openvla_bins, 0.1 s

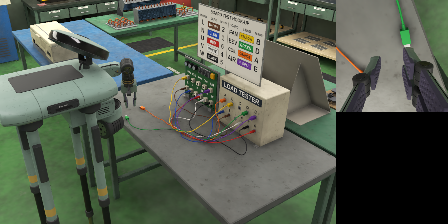R -209 -48 2043, 1 76 65, -100 6 -6, 30. Base. Camera 1900, -2 -87 -49

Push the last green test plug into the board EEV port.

124 135 128 128 116 121 64 128 128 128
